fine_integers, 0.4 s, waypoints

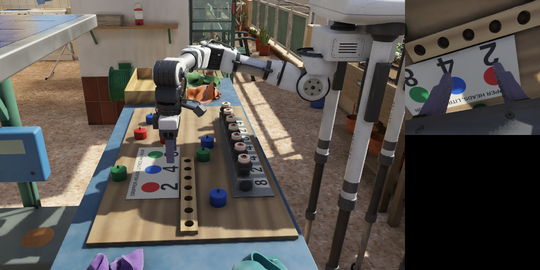R 689 291 104, -1 0 -100, -2 100 0, 60. Base. Camera 577 1125 548, 3 -91 -42, -100 -3 0
68907,29097,10431,329,-31358,49,6004,0,0,0

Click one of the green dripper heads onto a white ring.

84850,27899,7341,330,-31427,53,6004,3,1,0
